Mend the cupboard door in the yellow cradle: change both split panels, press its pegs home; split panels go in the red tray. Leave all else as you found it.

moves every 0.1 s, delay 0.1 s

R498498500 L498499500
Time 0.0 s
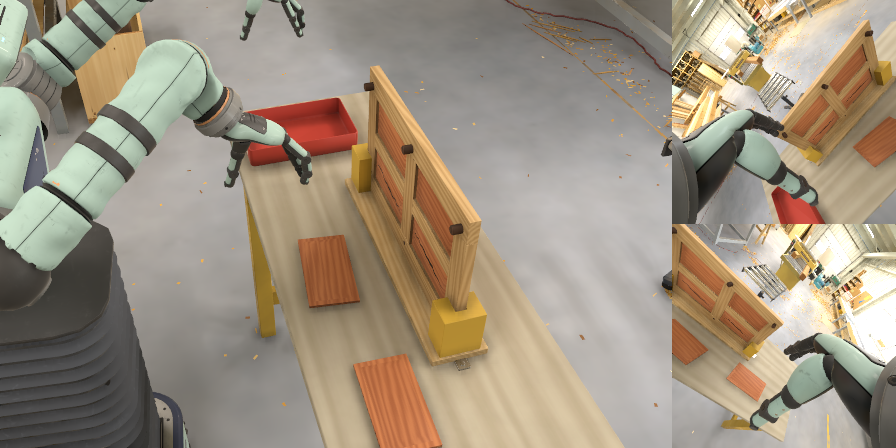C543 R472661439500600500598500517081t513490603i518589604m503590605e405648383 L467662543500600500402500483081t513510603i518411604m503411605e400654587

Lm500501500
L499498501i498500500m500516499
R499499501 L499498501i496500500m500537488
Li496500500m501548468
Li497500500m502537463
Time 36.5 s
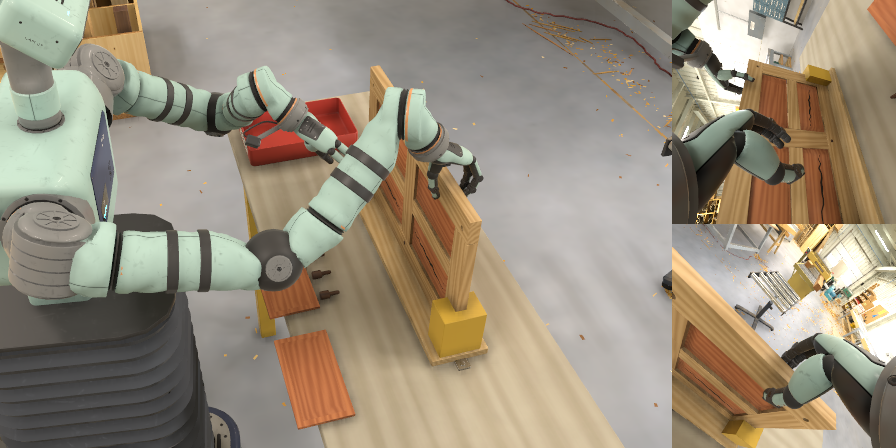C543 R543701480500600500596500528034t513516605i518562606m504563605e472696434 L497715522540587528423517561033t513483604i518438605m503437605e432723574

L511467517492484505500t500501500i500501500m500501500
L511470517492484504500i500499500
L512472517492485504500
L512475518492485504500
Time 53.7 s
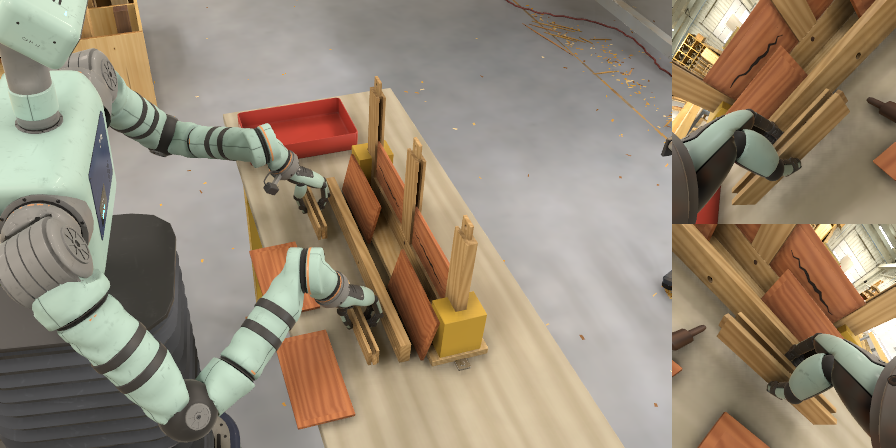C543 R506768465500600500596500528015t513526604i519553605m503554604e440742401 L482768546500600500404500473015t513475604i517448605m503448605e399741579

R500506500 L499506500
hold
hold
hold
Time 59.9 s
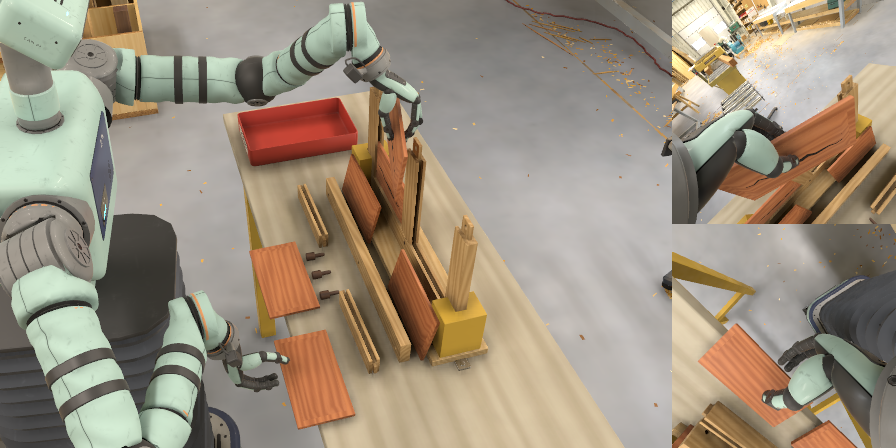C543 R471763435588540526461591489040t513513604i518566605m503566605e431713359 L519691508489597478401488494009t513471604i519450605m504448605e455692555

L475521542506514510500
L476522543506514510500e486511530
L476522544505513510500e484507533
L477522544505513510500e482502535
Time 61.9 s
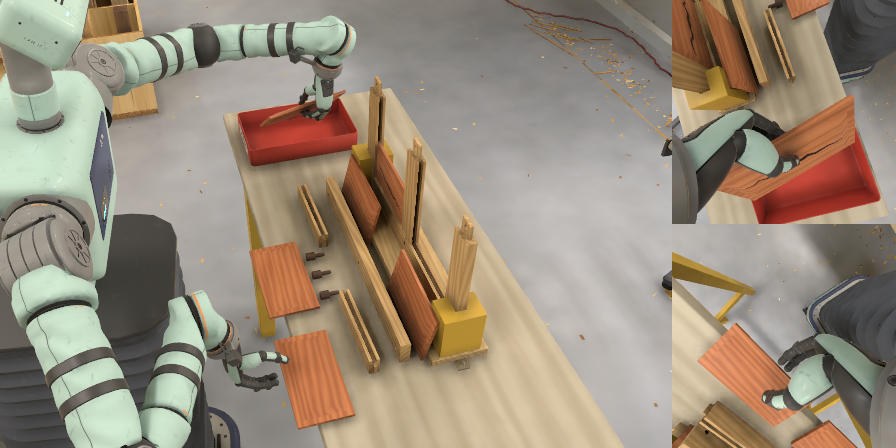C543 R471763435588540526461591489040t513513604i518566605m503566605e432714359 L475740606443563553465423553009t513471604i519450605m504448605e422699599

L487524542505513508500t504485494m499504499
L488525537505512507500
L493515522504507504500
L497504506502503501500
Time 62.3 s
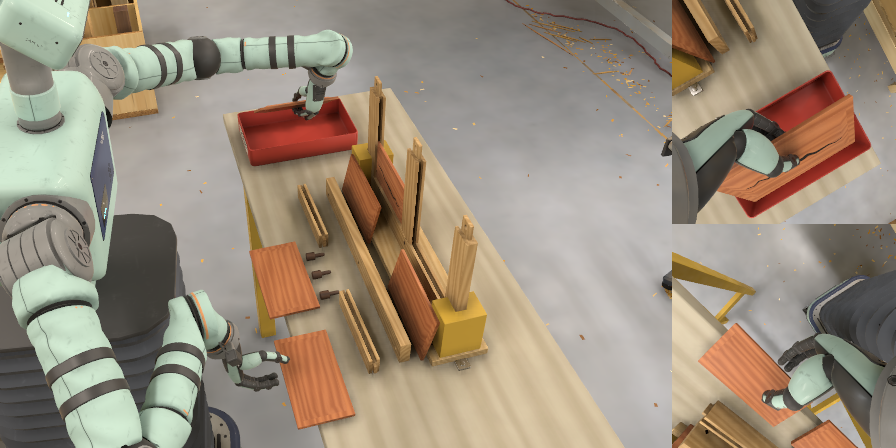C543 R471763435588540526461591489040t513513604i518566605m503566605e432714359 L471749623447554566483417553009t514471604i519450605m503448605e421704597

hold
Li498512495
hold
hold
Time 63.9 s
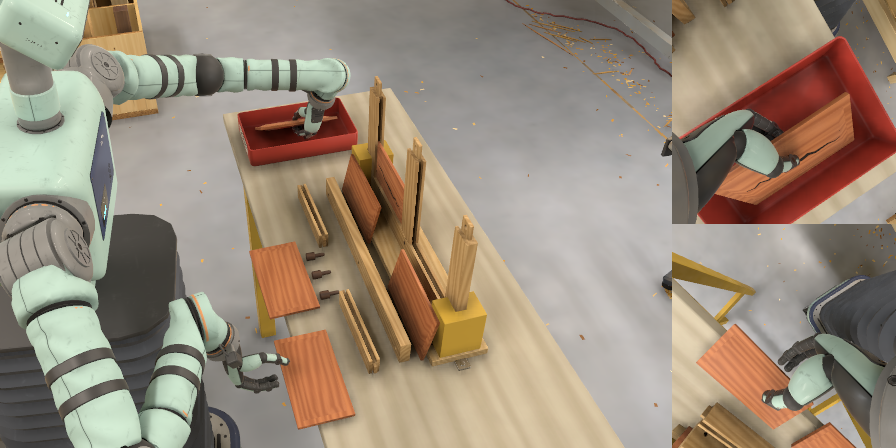C543 R471766435588540526461591489040t513513604i518566605m503566605e431716360 L470764625448552568485416552010t513471604i518449605m503448605e422711593

R517514504 L499498499t500502500i500498500m500498500
R520510505 Lt500502500i500498500m500498500
R518507505t500504500i500497500m500497500 L500498498t500506500i500495500m500494500
R510503503t500506500i500491500m500492500 L501493492t500506500i500494499
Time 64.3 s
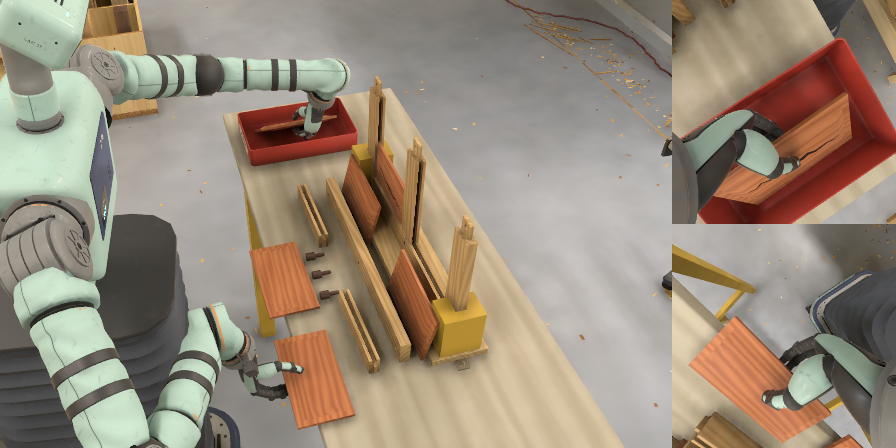C543 R478772437588541525461591489040t513513604i518566605m503566605e433718362 L470764625448552568485416552015t513473604i518446606m503446606e422711593

R502500500i500492500m500490500 L502487486t500506500
Rt500504500m500495500 L503483481i500497500
Rt500504500i500496500m500496500 L504479479i500499500
L504468482i500500501
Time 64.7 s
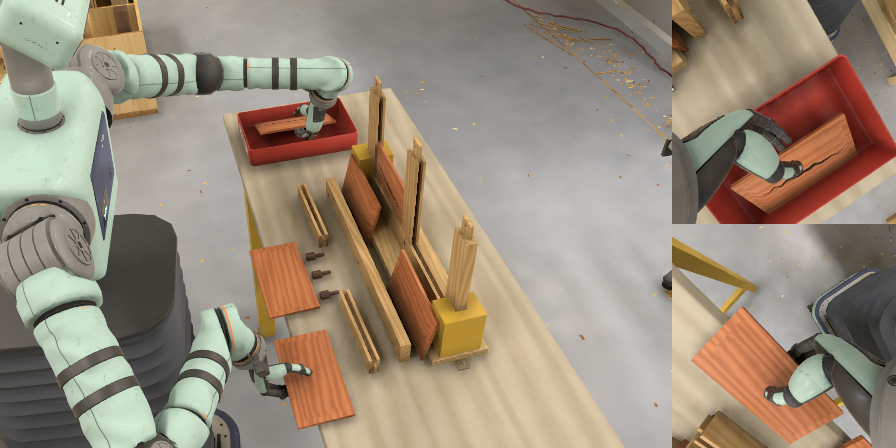C543 R480773438588541525461591489026t513519604i518558605m503557605e435719364 L472760620448552568485416552027t513480604i518440605m503440606e422711594

Rt500504500 L503456486i500501500
Rt500504499i500496499m500498499 L501451484499497498500e501460514
R499497500t500501500i500499500m500499500 L499451479498493495500i500501500e497452516
R500491500t500501500i500501500m501500500 L496454474497488492500e494461513
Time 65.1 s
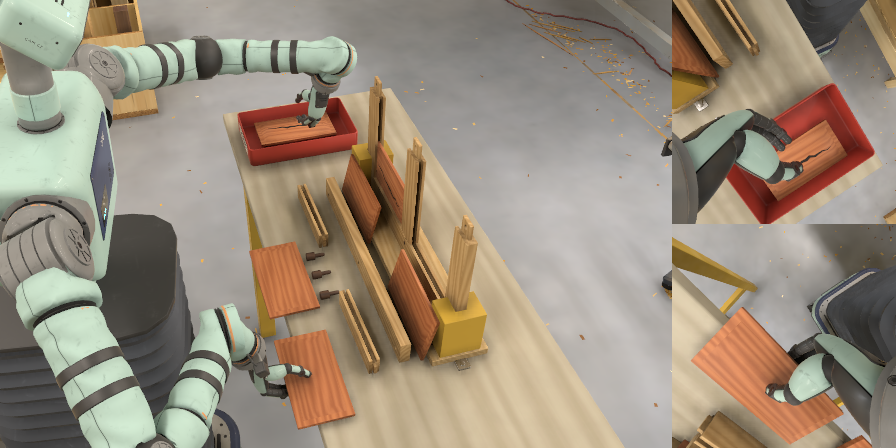C543 R481773438588541525461591489019t513523604i518555605m503555605e434718364 L474744612449553568483416552027t513480604i518440605m503441606e422700598

R501485500m500501500 L496459469497486489500
R502483500 L498464468497485488500
R502485501t500502500i500497500 L500468469496484488500
R501490500t500504500i500494500 L502473470496485488500
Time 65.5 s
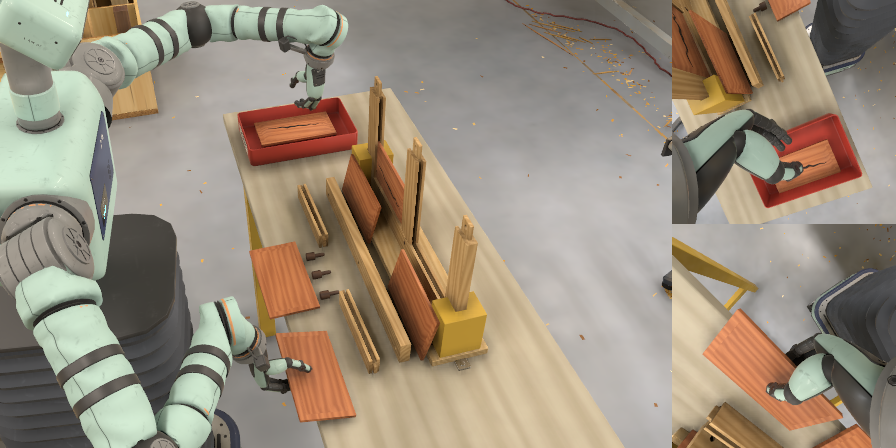C543 R481769438588541525461591489020t513524604i518556605m503556605e436716363 L473727599446563556461422550027t513480604i518441605m503441606e419686603

R500495500t500504500i500499500 L505478470496485488500
Rt500504500 L507482470496485488500
Rt499500500i500497499 L509485471497485488500
Rt500503499i500493499m500499500 L512489472497485488500
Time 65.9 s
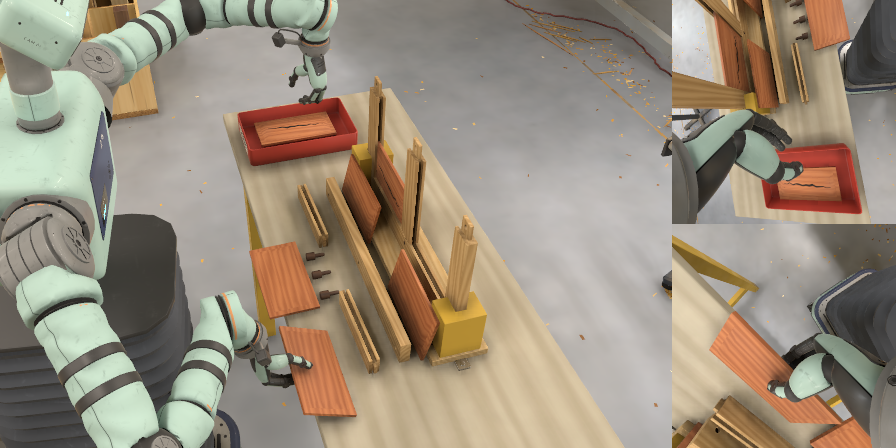C543 R482766438588541525461591489015t513528604i518555606m503556605e437715363 L475718586448575541438434542027t513480604i518441605m503441606e417680604

R499497500t501509497i499489497m500497499 L514493473496486488500e507505496
R499485500t502515495i499487496m500495499e502496499 L516496473496486488500e508508495
R500472500501501501500t502515494m500496498 L517499474497486488500e510508494
R502468503504505502500i499487496m500496499 L520502475497486487500
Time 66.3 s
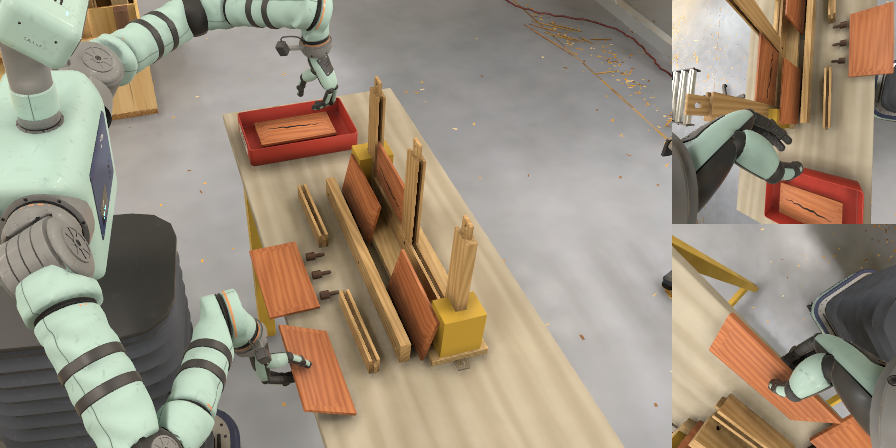C543 R482762438588541525461591489010t512530604i518551605m503553604e438712362 L483715572456586525417451527027t513480604i518441605m503441606e421681602

R505469507508509502500t502514495 L522504476497486487500
R508475510510512502500 L525507476497486488500
R509481511511513503500i500487495 L527509476497486487500
R508484510512514503500 L529512477497486487500
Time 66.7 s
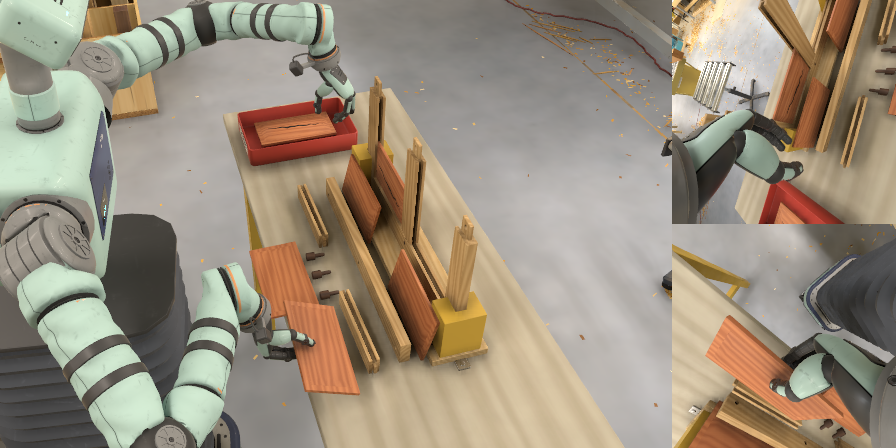C543 R484751441589542517457590506010t512530603i517551606m503553604e443710365 L495718561469594513406468509027t513480604i518441605m503441606e428686597

R507484510512514503500 L531513478498486487500
R508484510512513503500 L534514478498486487500
R508484510512513503500 L536516479497486487500
R508484510512514503500 L538517480497486487500
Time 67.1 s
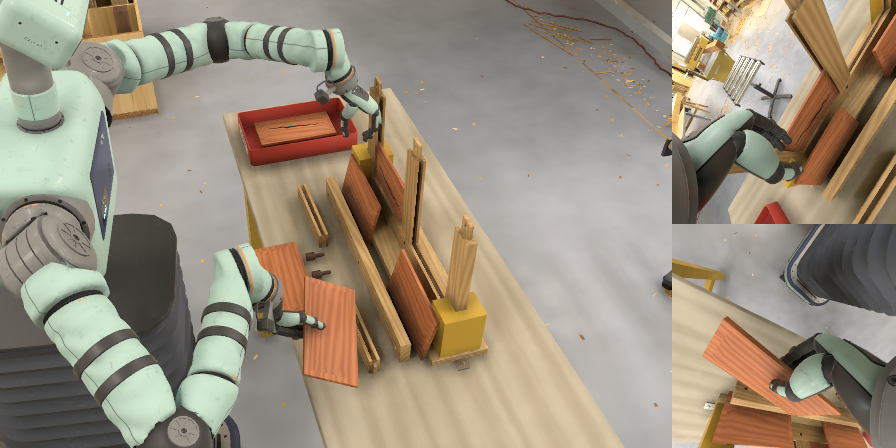C543 R488745445590544507456585528010t512529604i518550606m503553605e446710367 L508724552483598505402483491027t513480604i518441605m503441606e434691591

R508484511512514503500 L537519481498487487500
R508485511512513503500 L526526487499491491500
R508484510512513503500 L512533494500495495500
R507484510512513503500t504515495e506504509 L503533499
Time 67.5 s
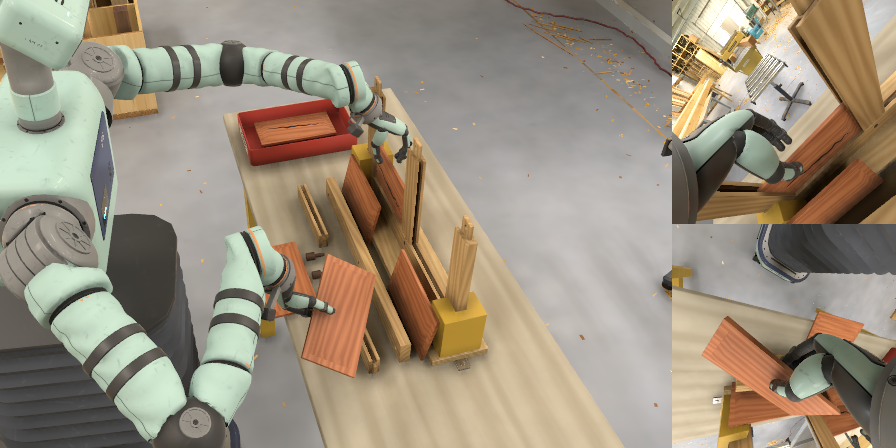C543 R492739449587548497460576552010t512529604i518550605m503553605e450709371 L524733544498600500404498474027t513480604i518441605m503441606e441699581

R507483511512513502500 L499527500t500498501i500503500m501503500
R508484511512514502500 L498515501t500493501i500509500m501509500
R508484510512514503500 Lt500490500i500505500m500506500
R508484510512513503500 Lt500494500i500506500m500506500
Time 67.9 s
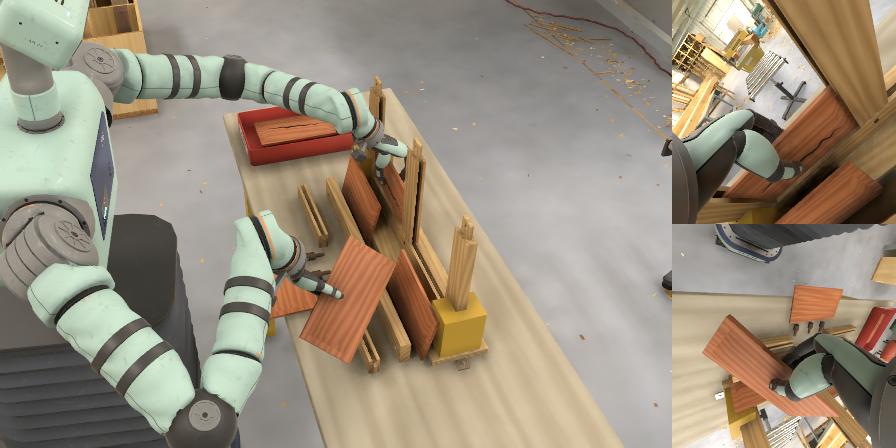C543 R496733454583555487471561574010t512530604i518550606m503553605e454710376 L525745544500600500404500472019t513477605i518446606m504446606e440705579

R509484510511513503500 Lt500496500
R508484510512513503500 Lt500495499i500505499m500503499
R508484510512514503500 Lt501488496i499508497m500504498
R508483510512514503500 Lt502483493i499511496m500505497
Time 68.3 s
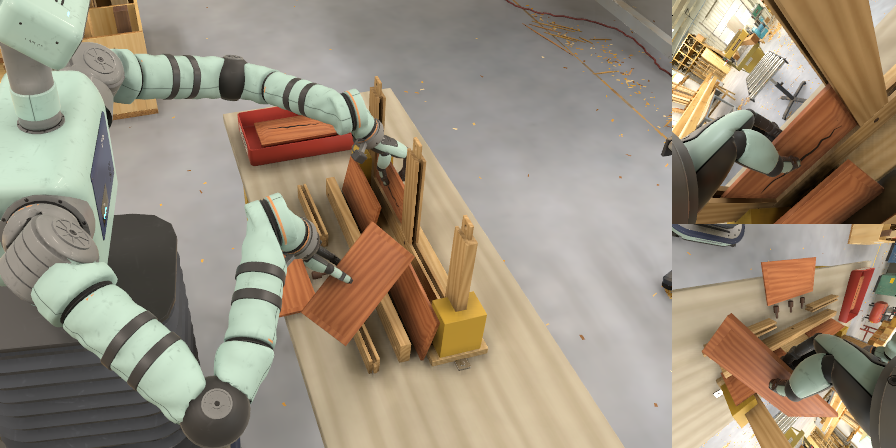C543 R500727457577561482483547587010t512530604i518550606m503553605e456709379 L525745544500600500404500472012t513473605i518449606m504449606e440705579

R508483510512513503500
R508484510511513502500 Lt502483494i500512496m500507498
R508484509511514502500 L499496500
R508483509512513503500 L499485500
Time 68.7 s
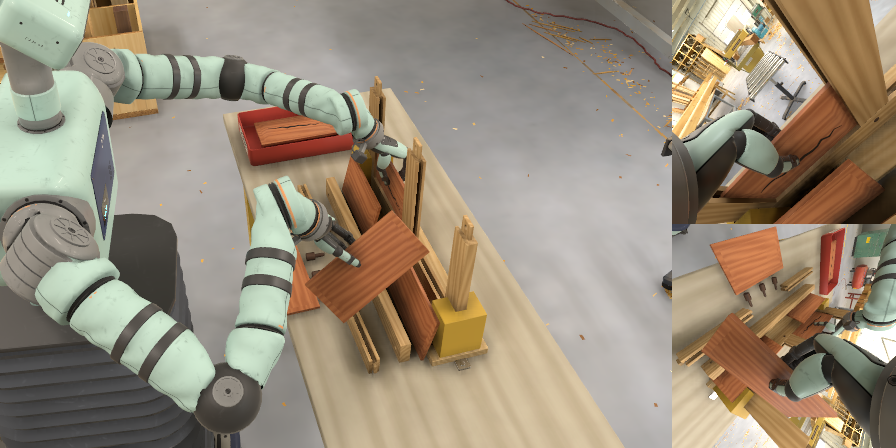C543 R504721462570568478501530595009t513530604i518550606m503553605e460708384 L525745544500600500404500472009t513471604i518450605m503449605e440705579

R508484509512513503500e506502513 L498471500
R508484509512514503500 L498459499t501484494i499510496m501505497
R508484509512514503500 L499452499t501485495i499509497m501505498
R508483509512513502500 L499450500t501486495i499508497
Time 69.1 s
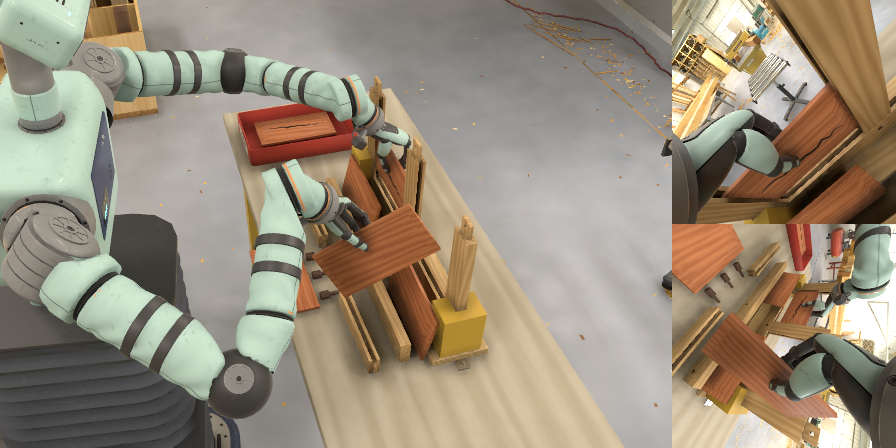C543 R508714466559577477522511597009t513529604i518550606m503553605e464707391 L525732544500600500404500472009t513472604i518450605m504450605e442698580

R508483509512513502500 L499450500t501487495m500504498
R508484509512514503500 L499450500
R508484509512513503500 L498450499t501487496
R508484508511513503500 L498450499t501484495i499510497m500505498
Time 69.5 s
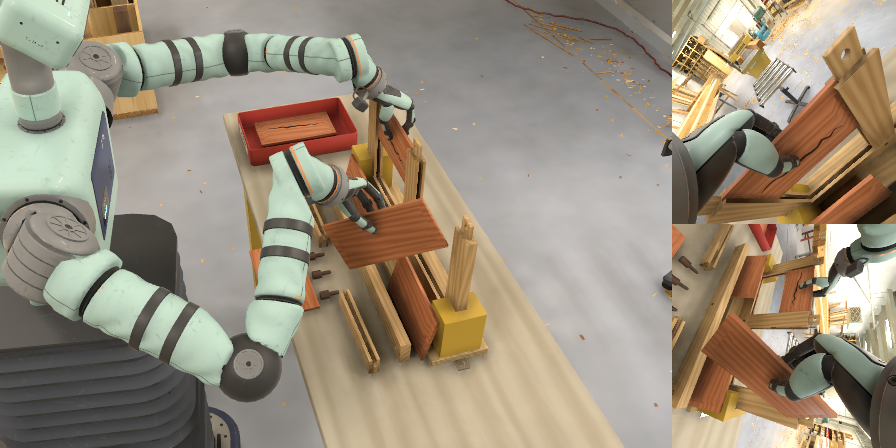C543 R512709470552583480540497592009t513529604i518550606m503553605e466706395 L525713544500600500404500472009t513472604i518450605m504450605e444689580

R507484508511513502500 L499453499t502483494i499511496m500506498
R504490505507508501500 L499470500
L498488500t501484494
R498498500 Lt501485495i499510497m500505498
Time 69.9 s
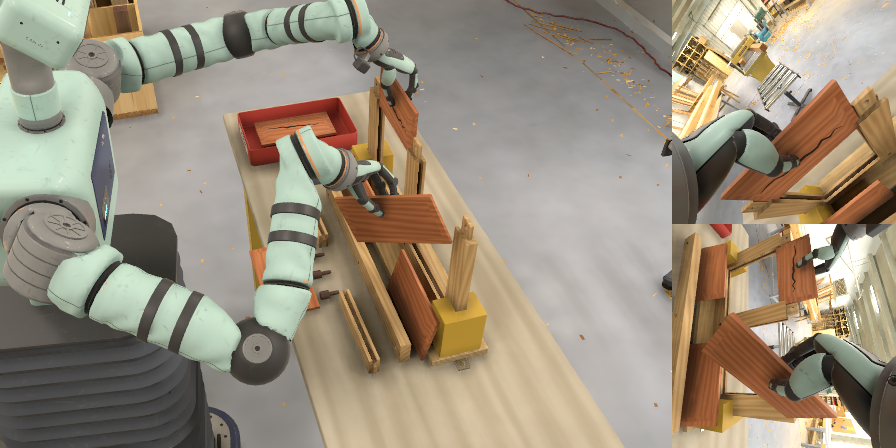C543 R515704474545588484555487583009t513529604i518550606m503553605e468704399 L525696544500600500404500472009t513471604i518450605m503450605e446679578

Lt501486496i499509497
R499497500501501500500 L498495499t501487496i499508497
R503492503505506501500 L498478499t501488496m500504498
R506486506509511502500 L496462499t501489496i500507497
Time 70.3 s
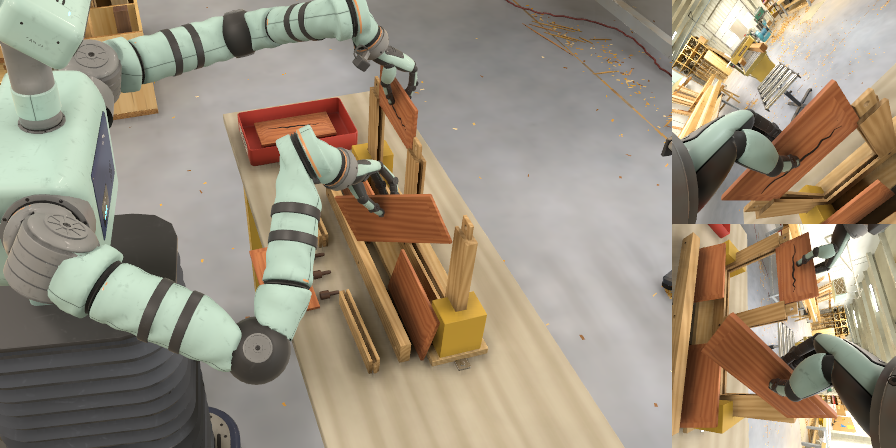C543 R515704474545588484555486582009t513529604i518550606m503553605e468704400 L525695544500600500404500472009t513472605i517450606m503450606e446679578

R507484508511513503500 L484463497500501500500t501490497i500506498
R508484509512513503500 L472475497501502501500m501503499
R507484509512514503500 L471495508503507505500t501487495i500508497m501504498
R507483509512514502500e504498518 L476512521504512508500t501486495
